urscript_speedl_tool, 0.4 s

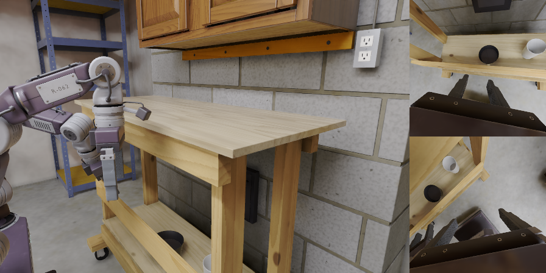R -216 258 578, 0 100 1, 19 1 -98, 110. L -321 380 823, 15 89 43, 53 29 -79, 50. Camera 1000, 0 24 97, 100 0 0

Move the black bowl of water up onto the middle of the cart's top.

speedl(in_tool([0.000, 0.000, 0.000, 0.00, 0.00, 0.00]), a=5) # right
rq_move(0) # right
speedl(in_tool([0.128, 0.106, 0.149, 0.17, 0.35, 0.12]), a=5) # left
rq_move(139) # left
